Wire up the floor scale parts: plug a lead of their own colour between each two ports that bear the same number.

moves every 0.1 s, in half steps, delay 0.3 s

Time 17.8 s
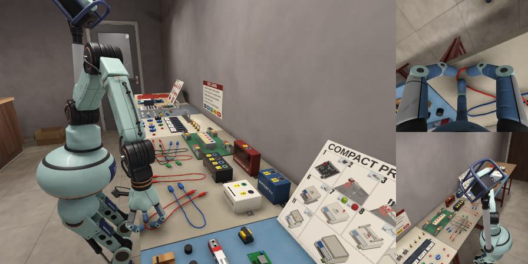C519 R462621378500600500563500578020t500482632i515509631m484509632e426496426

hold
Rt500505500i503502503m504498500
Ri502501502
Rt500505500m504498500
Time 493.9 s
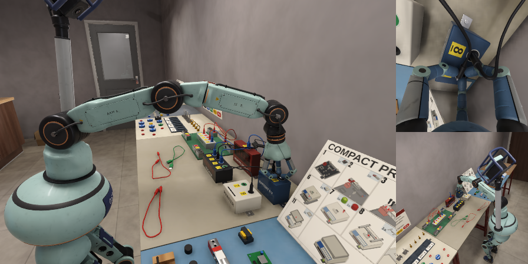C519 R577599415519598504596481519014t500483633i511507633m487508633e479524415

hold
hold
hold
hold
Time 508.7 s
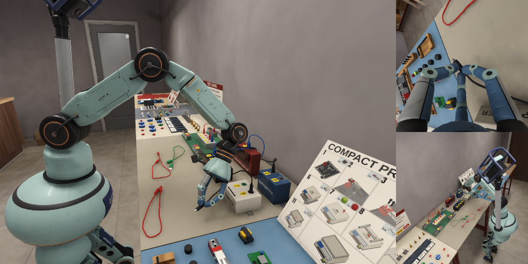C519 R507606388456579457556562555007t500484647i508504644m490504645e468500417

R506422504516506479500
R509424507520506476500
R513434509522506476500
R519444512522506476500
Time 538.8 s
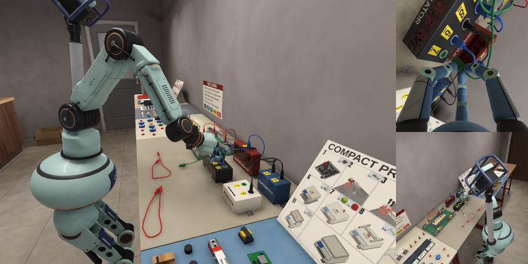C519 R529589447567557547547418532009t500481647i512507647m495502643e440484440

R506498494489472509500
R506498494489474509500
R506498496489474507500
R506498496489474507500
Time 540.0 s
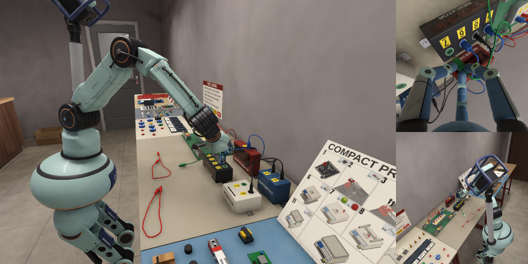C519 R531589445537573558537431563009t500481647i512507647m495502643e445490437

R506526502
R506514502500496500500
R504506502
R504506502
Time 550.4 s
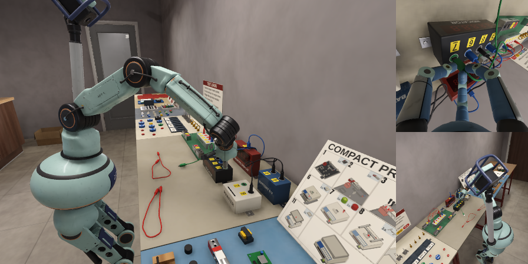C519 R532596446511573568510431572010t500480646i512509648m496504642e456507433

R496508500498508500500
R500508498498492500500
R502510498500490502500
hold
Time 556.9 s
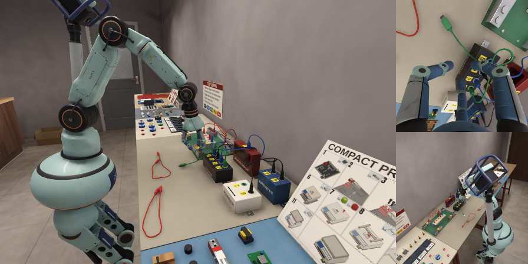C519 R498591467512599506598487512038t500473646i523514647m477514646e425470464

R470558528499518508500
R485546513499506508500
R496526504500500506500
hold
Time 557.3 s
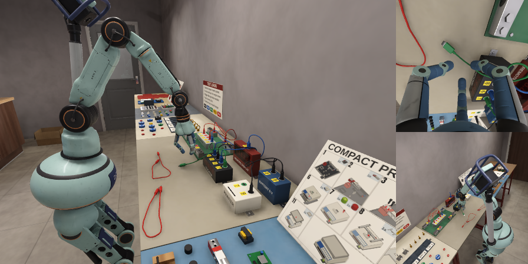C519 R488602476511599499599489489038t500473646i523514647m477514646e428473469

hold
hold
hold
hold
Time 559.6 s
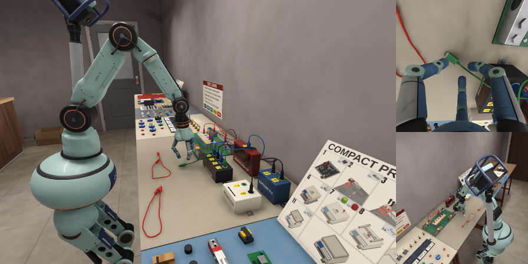C519 R487609476507600499598493483037t500463647i519511647m482511646e433476470

R498520500
R500514500
R500510500
R500506500
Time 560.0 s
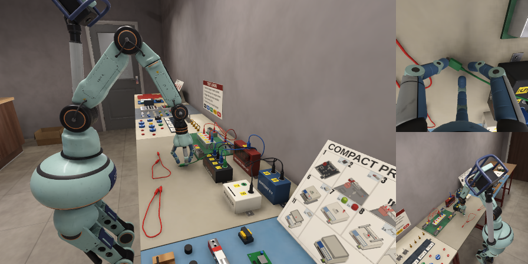C519 R486615475508600497595492470037t500463647i519511647m482511646e436479470

hold
hold
R500502498500504500500
R500502498500508500500
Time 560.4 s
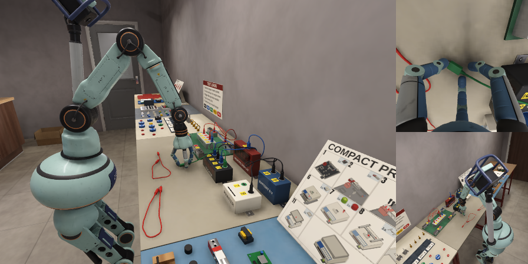C519 R486617475508600497595492470037t500463646i519511647m482511646e437480470

R500500498500506500500
Rt500500501
hold
R500502500
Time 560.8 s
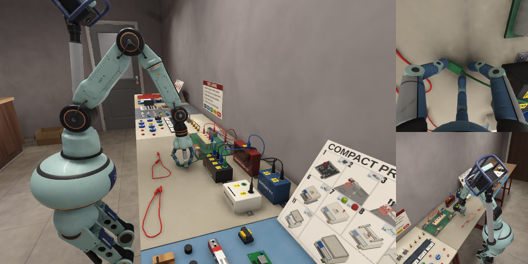C519 R486617474507600497594492466037t500462646i519511647m482511646e437480470

Ri492495500m508495500
Rt500500499i488493496m511493497
Ri487493495m512493496
Rt500500499i487492494m513493494
Rt500500499i488493494m512493494
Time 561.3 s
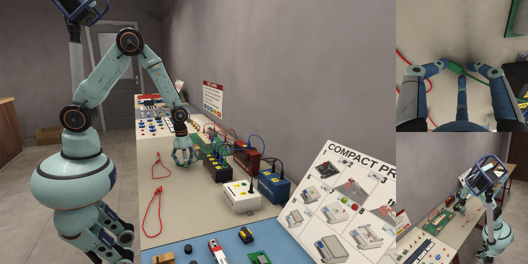C519 R486617474507600497594492466028t500463647i513508646m487507646e437480470

Rt500501499i487493492m513493492
Rt500504500i486494492
Rt500507500m513496493
Rt500510500
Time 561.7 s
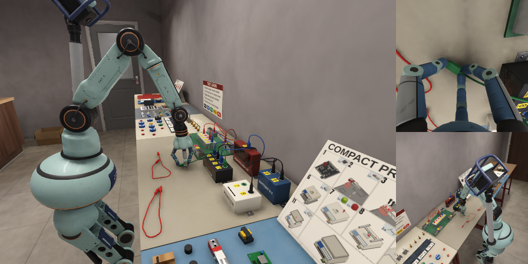C519 R486617474507600497594492466021t500460646i508502644m492502644e437480470

Rt500512499i487496492
hold
hold
hold
R502480500
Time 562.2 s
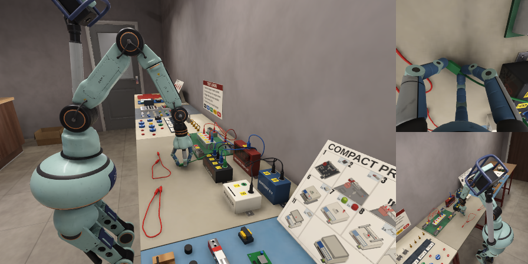C519 R485617474507600497594493466020t500462647i507503644m492503644e437480470

R502458500
R500448500t500495500
R500452500t500486500m513498493
R500470500t500482499i486497492
Rt500486499
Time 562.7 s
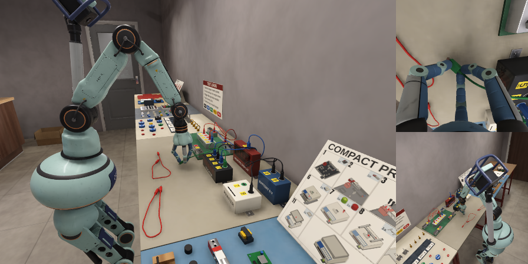C519 R486609474507600497594492466015t500469646i508501644m492501644e432475469

Rt500501500m512499494
Rt500509501
Rt500506501
Rt500514502
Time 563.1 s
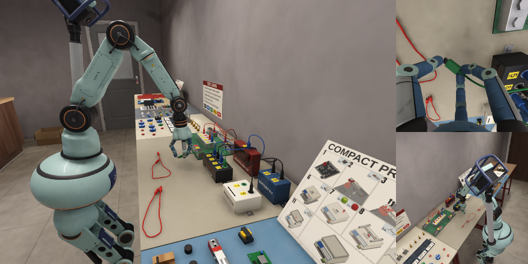C519 R486606474507600497594492466026t500452646i508501643m492500643e429474469

Rt500512502m512500494
Rt500511503
Rt500512501m513500494
Rt500515499
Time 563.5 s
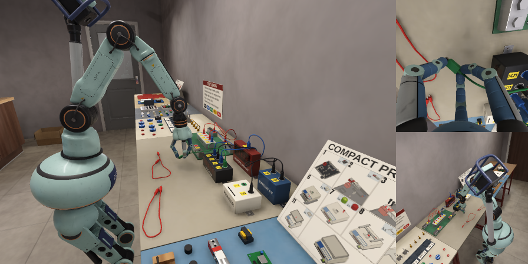C519 R486606474507600497594492466017t500466648i508501643m492501643e429474469

Rt500512499
Rt500505500
Ri489497493m510497494
Ri490497494m510497495
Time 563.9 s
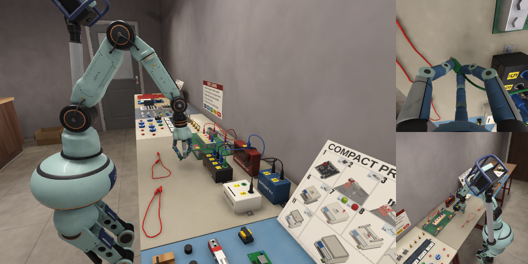C519 R486606474507600497594492466007t500478650i505501643m494503644e429474469

hold
hold
Rm511498494
hold
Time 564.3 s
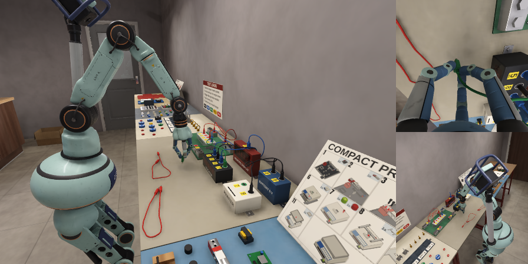C519 R486606474507600497594492466006t500477651i505500642m495503644e429474469

Rt500493499
Rt500490499
Rt500488499
Rt500498500
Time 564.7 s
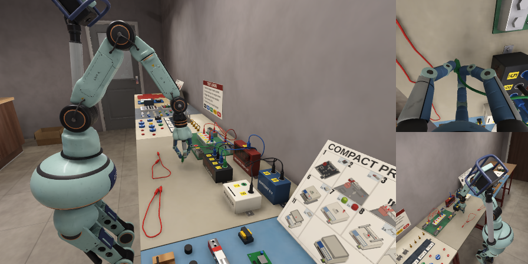C519 R486606474507600497594492466008t500474650i504500642m495503644e429474469

Rt500507499
Rt500511498
Rt500510498
hold
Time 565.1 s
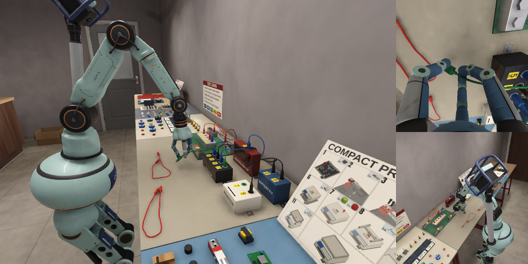C519 R486606474507600497594492466011t500470650i503496640m496505644e429474469

Rt500504499
hold
hold
hold
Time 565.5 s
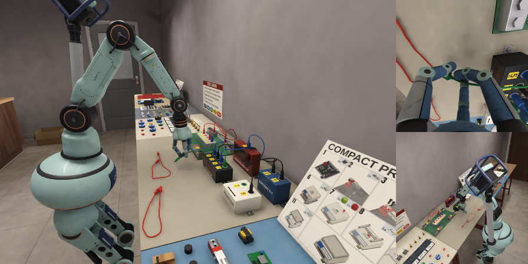C519 R486606474507600497594492466007t500480647i495494635m500506642e429474469

hold
hold
hold
hold
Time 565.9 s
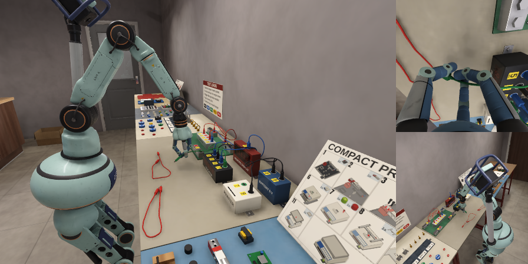C519 R486606474507600497594492466006t500481647i495494635m500506642e429474469

hold
R498518498
R496536498
R494542498
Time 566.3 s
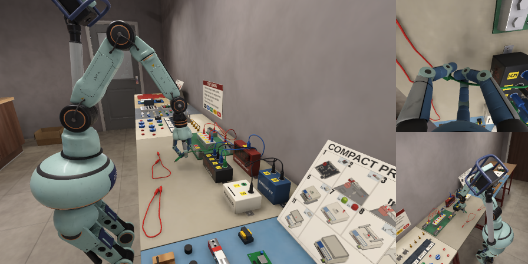C519 R486606474507600497594492466006t500481647i495494635m500506642e429474469

R494536500
R496526500
R498518500
hold
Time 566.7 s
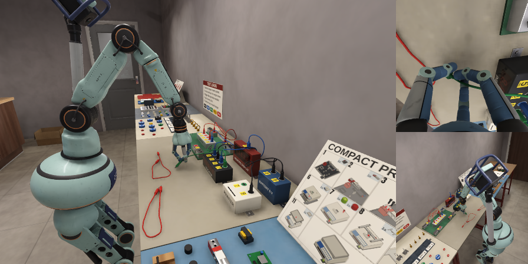C519 R485614474507600497594492466006t500481647i495494635m501506642e434477470

hold
hold
hold
Rt500493499i529519512m478509504
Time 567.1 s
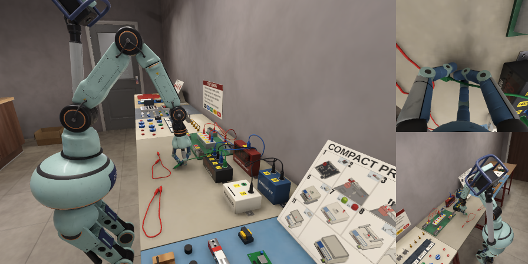C519 R484616474507600497594492466006t500481647i494494634m501506642e436479470

Rt500488499i533522512m474512504
Rt500490500m476507504
Ri514509503
hold
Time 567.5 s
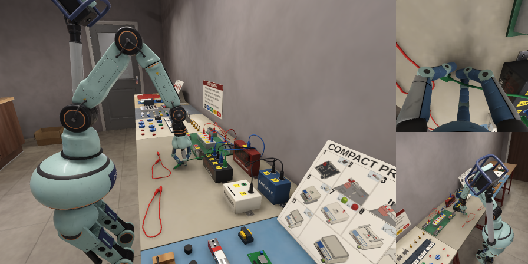C519 R484616474507600497594492466023t500474646i513506644m486512645e436479470

Rm498500500
hold
hold
R498500498
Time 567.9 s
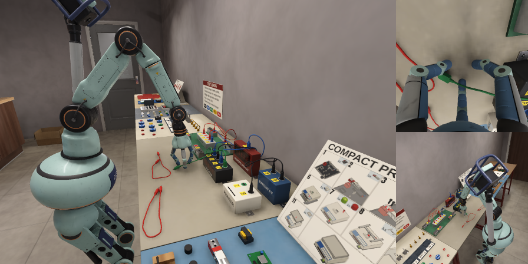C519 R484616474507600497594492466045t500469647i526515647m474515647e436479470

R498500496
R498500496
R498500496
R498498494
R496496494
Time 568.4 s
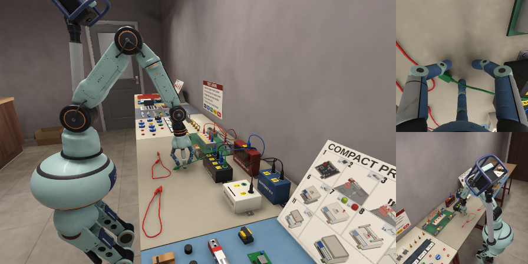C519 R484616473508600497594492466045t500469647i527515647m473515647e436478469

R496494496
R498494498
R500492500
R502490500
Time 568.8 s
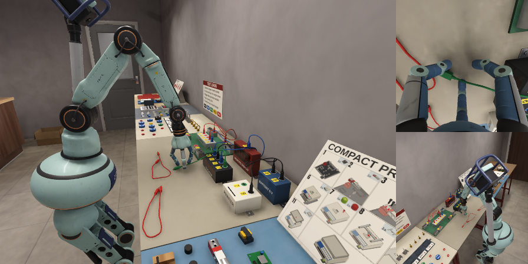C519 R484615472508600497594492466045t500469647i527515647m473515647e435478469

R502490500
hold
hold
hold
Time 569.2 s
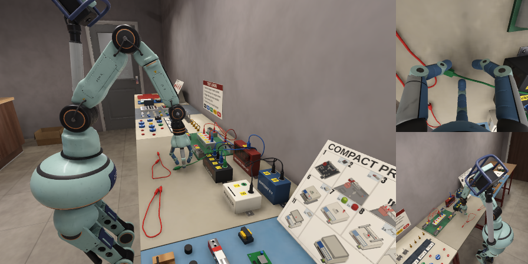C519 R484613472507600497594492466045t500469647i527515647m473515647e434477469

R494488496500504498500t500504499i495498499m505497499
R491476489500508498500t500515495i482490493m518490493
R485468481500516498500t500507498i492496497m508495497
R480468476500524500500t500515494i482489491m518489491
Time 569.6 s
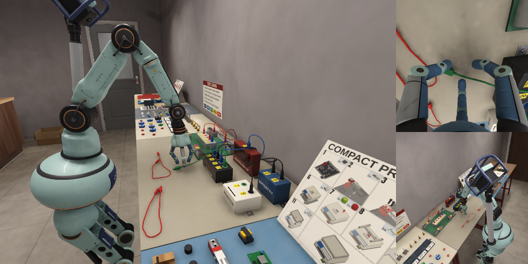C519 R483611471508600497593491464040t500472646i524514646m476514646e432476468

R483482479500522502500t500494503i508504504m492505504
R491498487500512504500
R496504494t500490504
R498502498500502500500
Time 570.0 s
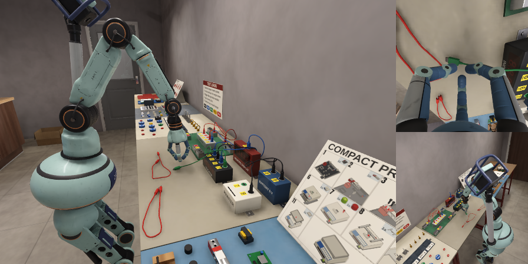C519 R480606467508600496587491452012t500483643i511506641m489506641e427471466

hold
Ri501501500m499500500
hold
hold
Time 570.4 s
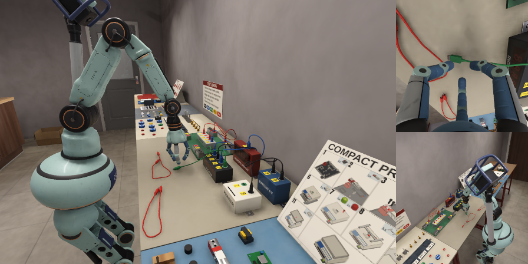C519 R479607467507600496586492450037t500473647i523513647m477514647e427472466

R506494500500494506500t500503499i496498499m504498499
R510488501499490512500t500512496i486492494m515492494
R516488501498484522500t500505499i494497498m506496498
R518490501500478532500t500512495i485491493m515491492
R518492501503476536500t500495502i506504503m493504503
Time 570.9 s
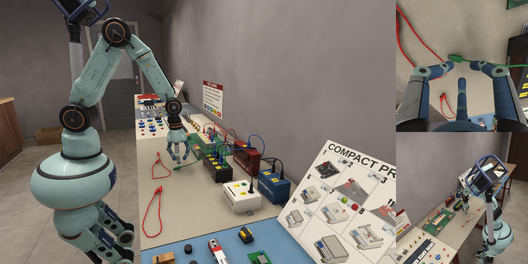C519 R480605467501600496589498455021t500480644i516509644m485509644e428472466

R516494501507476539500
R516496499511478537500
R516498499513480537500
R514500499515480537500
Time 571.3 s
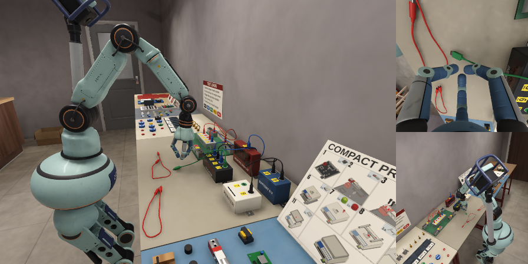C519 R483603467477597497593521470023t500479645i516510645m484509645e437479466

R514502501516480535500
R512506501512486525500
R506508502509492515500
R502504500505496508500
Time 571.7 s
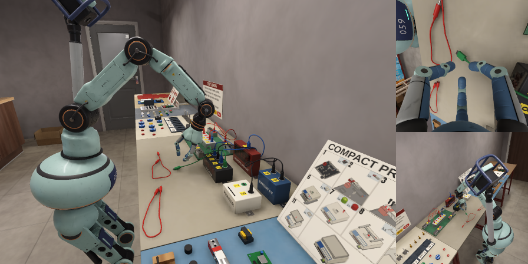C519 R486602467452588502587548489031t500476646i520512646m479512646e449491464

R500502500
hold
hold
hold
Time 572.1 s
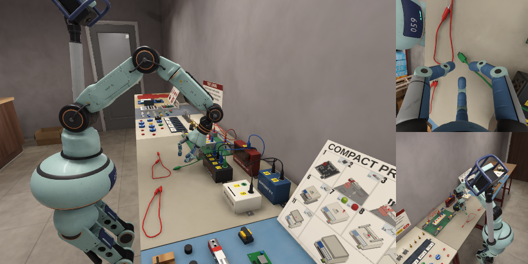C519 R486603468445583504583555494031t500476646i520512646m479512646e453496464

R490516501t500504500i497498500m504498500
R478532502
R474536502t500504500m504498500
R476534502m502499499
R484534503t500507497i492495496m508495496
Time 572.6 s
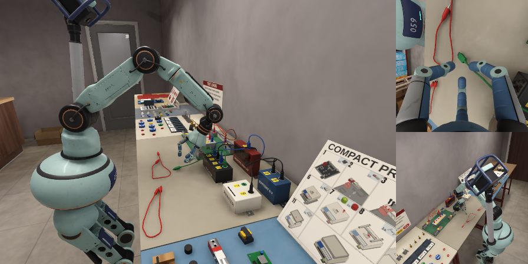C519 R485606468445583504583555494028t500478646i519511646m481511646e453497464

R492530501t500502499i497498499m503498499
R498522500t500507497i491494496m510494496
R500512500t500496502i504502502m496502502
R500506500t500503500i496498499m503498499
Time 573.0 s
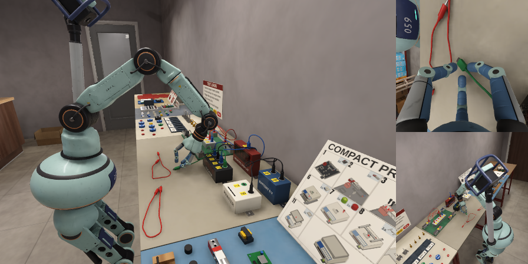C519 R480613468445583504583555494016t500484645i514508644m487508644e455499465

Rt500496502i505503503m494503503
hold
hold
Rt500503501i495497500m506497500
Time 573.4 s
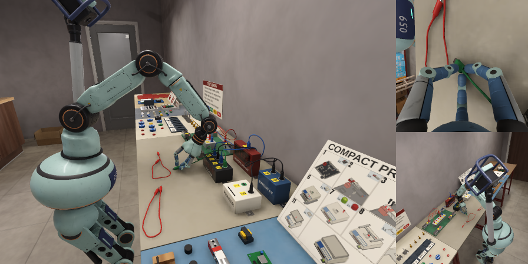C519 R480616468445583504583555494012t500485645i512507644m489507644e456500465

Rm506497499
Rt500504500i494496499m507496499
Ri493496498m507496498
Ri492496497m507496497
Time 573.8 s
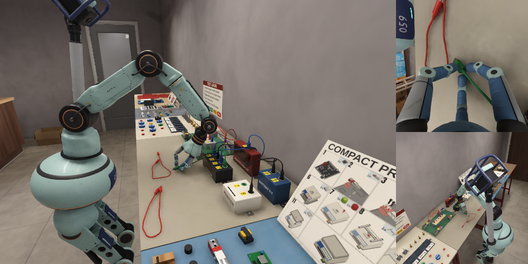C519 R480616468445583504583555494014t500484647i513508646m487507646e456500465

Ri492496496m508496496
hold
Rt500502499
Rt500503499i492498497m508498496
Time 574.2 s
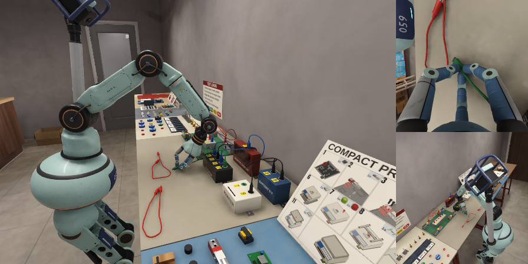C519 R480616468445584504583555494006t500486647i509504646m491504646e456500465

Rt500504499
hold
hold
Rt500496500i507505501m493505501
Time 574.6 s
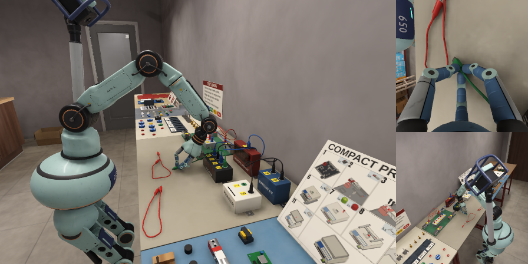C519 R480616468445584504583555494006t500486647i509504646m491504646e456500465

R500498500t500482499i520513500m480513500
R500496500t500479499i523514499m477515500
R500494500t500488499i514508499m487508500
R504492500t500498500i503502500m497502500
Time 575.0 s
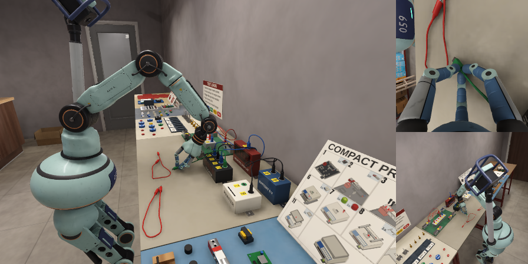C519 R480616468445583504583555494011t500484647i511506646m489506646e455500465

R510490499i498499501
R516490499
R522492498
R528490498
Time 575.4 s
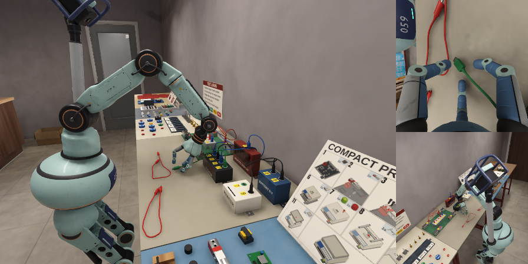C519 R481614468445584504583555494047t500469646i528516646m473516646e455499465

R530486498
R524476498
R516468497
R508476499
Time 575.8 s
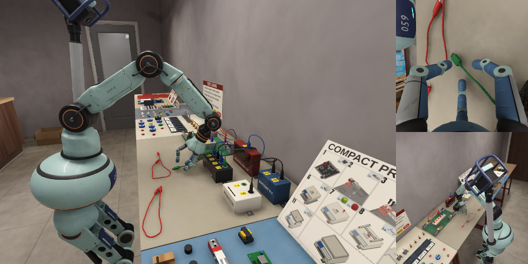C519 R486612468445583504583555494045t500470646i526515647m473516646e457501464

hold
hold
hold
R488488501t500505500i496497500m503498500
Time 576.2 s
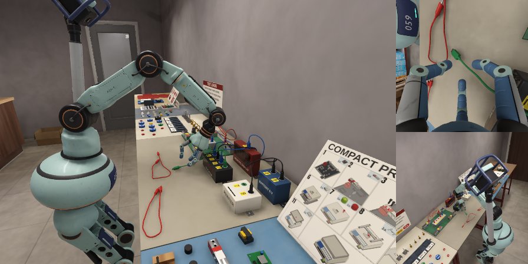C519 R489607468445584504583555494045t500470646i526515647m473516646e456500464

R480476503
R486482501t500505500i495497500m503498500
R496494500m503498500
Rt500502500i496498499
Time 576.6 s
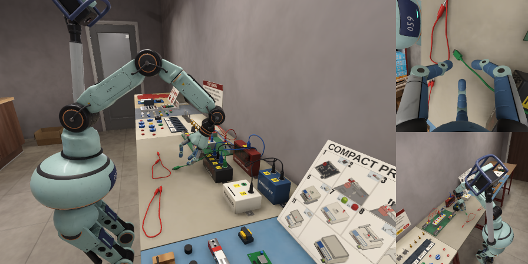C519 R487604468445584504583555494039t500473646i524513647m475514646e454497464

Rt500510496i487493494m512493495
Rt500503499i496498498m503498499
Rt500498501i503502501m499500501
Ri507504503
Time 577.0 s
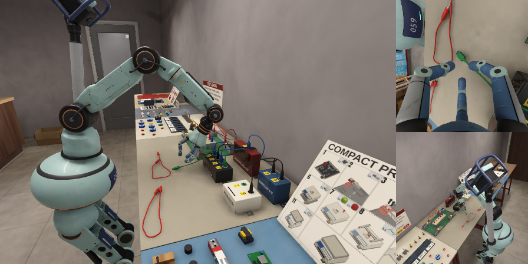C519 R487603468445584504583555494027t500478646i517510645m480512645e453496464

Rm497502502
R498502500t500504500i498499501m503499501
R486516503
R476530504t500504500i496498500m504498500
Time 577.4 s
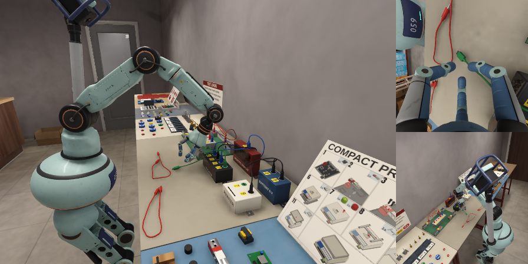C519 R487603468445583504583555494030t500477646i520511646m480511646e453496464

R472534504t500504499i494497498m506496498
R472534504t500499500i499500500m501499500
R480532503t500499500
R492530501500498500500t500499501i502501501
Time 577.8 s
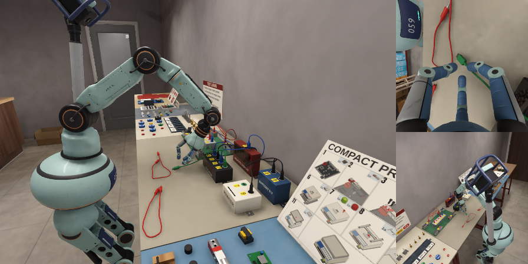C519 R482609469445583504583555494020t500482646i516509646m484509646e453497465

R498522500
R500512500
R500506500
hold
